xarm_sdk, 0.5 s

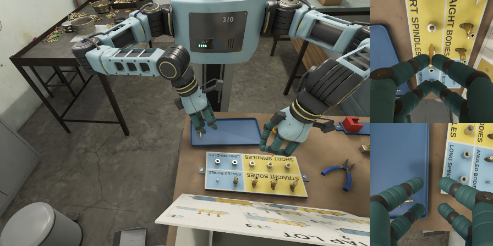R 434 -18 109, 10 41 -91, 98 11 16, 16, tips 19 -16 131, 19 16 131, -19 16 131, -19 -16 131. L 514 149 118, -2 -25 -97, 100 -1 -2, 0, tips 19 8 131, 19 -9 131, -19 -5 130, -19 6 131. Base. Camera 845 -20 567, -67 -11 -74, -10 99 -6
right.set_servo_cartesian([433.8, -18.1, 108.6, 170.3, -22.9, 100.3])
right.set_gripper_position(122)
right.move_thumb(18.9, -16.1, 131.2)
right.move_index(18.6, 16.1, 131.2)
right.move_middle(-18.6, 15.9, 131.3)
right.move_ring(-18.6, -16.4, 131.0)
left.set_servo_cartesian([514.3, 149.3, 118.2, -178.8, 14.4, 89.5])
left.set_gripper_position(4)
left.move_thumb(18.8, 7.5, 131.1)
left.move_index(18.6, -9.1, 131.3)
left.move_middle(-18.6, -4.9, 130.4)
left.move_ring(-18.6, 6.2, 130.5)
base.move(0.0, 0.0, 0.0)

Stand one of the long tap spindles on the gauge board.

right.set_servo_cartesian([385.5, -39.4, 99.2, 163.4, 18.3, 161.4])
right.set_gripper_position(123)
right.move_thumb(18.9, -16.3, 131.2)
right.move_index(18.6, 16.5, 131.3)
right.move_middle(-18.6, 16.1, 131.4)
right.move_ring(-18.6, -15.6, 131.2)
left.set_servo_cartesian([512.8, 56.8, 91.8, -179.3, 14.5, 89.4])
left.set_gripper_position(0)
left.move_thumb(18.7, -2.4, 127.0)
left.move_index(18.6, 7.8, 123.4)
left.move_middle(-18.6, 8.8, 123.6)
left.move_ring(-18.6, -5.8, 124.4)
